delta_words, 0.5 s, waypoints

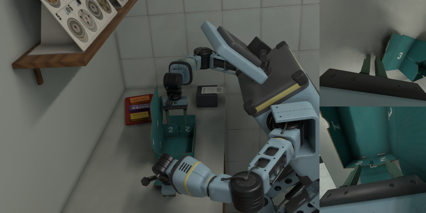R -28 958 1571, -1 100 -9, -100 0 9, 70. L -69 1020 1160, 4 91 42, 8 -42 90, 14. Base. Camera 1862, -6 48 87, 99 11 0

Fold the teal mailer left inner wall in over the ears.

R right 1 down 6 tipaway 0 open 1 L left 4 up 11 away 24 cw 2 tipleft 1 B500500500
